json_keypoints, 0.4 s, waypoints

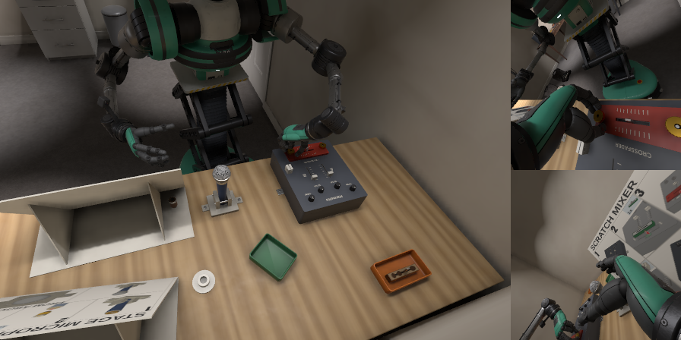R 393 -299 212, 45 88 16, 89 -46 0, 96, tips 15 -12 123, 21 106 124, 4 106 125, -13 107 122, -28 104 102. L 494 84 102, 1 -1 -100, 91 41 0, 29, tips 16 -25 124, 24 -69 126, 6 -69 125, -10 -42 57, -22 -41 52. Base. Camera 978 -385 744, -54 37 -76, 48 87 8
{"right": {"points": [338.9, -404.6, 193.0, 341.7, -272.8, 212.2, 444.7, -326.1, 212.7], "thumb": [14.9, -12.0, 123.1], "index": [21.1, 105.6, 124.2], "middle": [3.9, 106.3, 125.3], "ring": [-12.6, 106.7, 121.6], "little": [-28.1, 104.4, 102.2]}, "left": {"points": [493.5, 85.4, 222.2, 516.7, 94.4, 102.3, 472.0, 74.4, 102.1], "thumb": [15.8, -24.8, 124.1], "index": [24.0, -69.0, 125.5], "middle": [5.8, -68.5, 125.3], "ring": [-9.9, -42.1, 56.8], "little": [-22.1, -41.2, 52.1]}, "base": [0.0, 0.0, 0.000]}

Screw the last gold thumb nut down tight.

{"right": {"points": [338.8, -404.2, 193.2, 341.6, -272.3, 212.4, 444.6, -325.6, 212.9]}, "left": {"points": [492.6, 85.6, 223.1, 499.7, 110.5, 103.0, 488.2, 59.0, 103.2], "thumb": [14.8, -23.1, 124.1], "index": [23.9, -71.2, 125.5], "middle": [5.8, -70.9, 125.3], "ring": [-9.9, -40.8, 63.0], "little": [-21.5, -40.2, 57.1]}, "base": [-0.1, 0.0, 0.000]}
